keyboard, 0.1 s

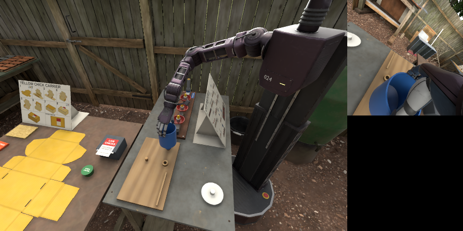R -44 581 573, 0 100 0, -47 0 -88, 81, tips 13 -12 102, 18 87 104, 3 89 104, -11 86 102, -23 79 90. Base. Camera 758, -2 65 76, 100 3 0

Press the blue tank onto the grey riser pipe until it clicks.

> r2 x8 thumb 0 1 0
